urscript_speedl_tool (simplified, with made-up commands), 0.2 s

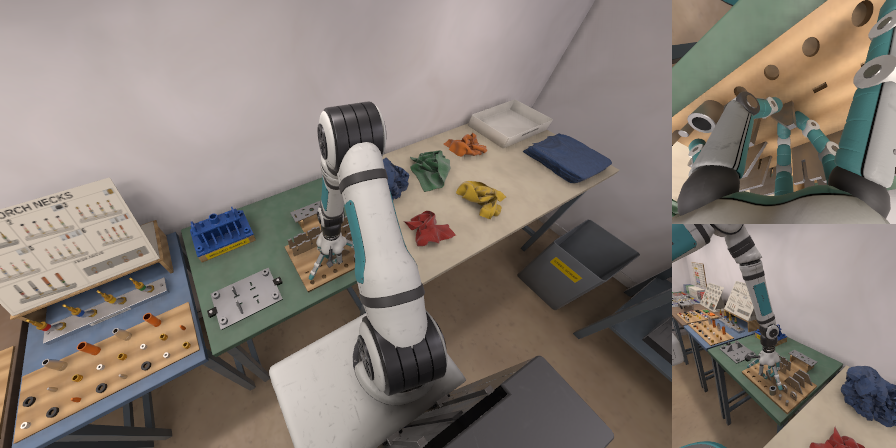R -14 897 545, 1 100 0, -55 0 83, 18, tips 0 -17 147, 113 -37 129, 10 14 147, -10 13 146, -113 -37 129. Base. Camera 1733, 0 79 62, 100 0 0

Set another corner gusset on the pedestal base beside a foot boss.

speedl(in_tool([0.000, -0.002, 0.002, 0.00, 0.00, 0.00]), a=5)
rq_move(235)
set_thumb([0.000, 0.017, 0.000])
set_index([0.000, 0.000, 0.000])
set_middle([-0.010, -0.012, 0.002])
set_ring([0.011, -0.013, 0.000])
set_little([0.000, 0.000, 0.000])
set_base([0.000, 0.000, 0.00])
